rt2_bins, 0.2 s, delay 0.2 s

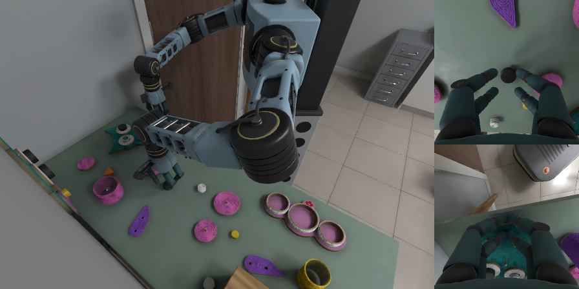R 465 9 33, 0 0 -100, -69 72 0, 0, tips 19 -6 131, 19 7 131, -19 6 131, -19 -7 131. L 375 342 44, 0 0 -100, 86 -51 0, 28, tips 19 22 131, 19 -22 131, -19 -22 131, -19 22 131. Base. Camera 208 746 618, 1 -70 -72, -100 -1 -1

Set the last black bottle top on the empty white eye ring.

0 128 128 128 128 128 128 255 128 128 128 128 128 128 128 128 128 128 127 128 129 127 120 128 128 128 190 128 128 128 128 128 128 128 128 128 128 128 128 128 128 128
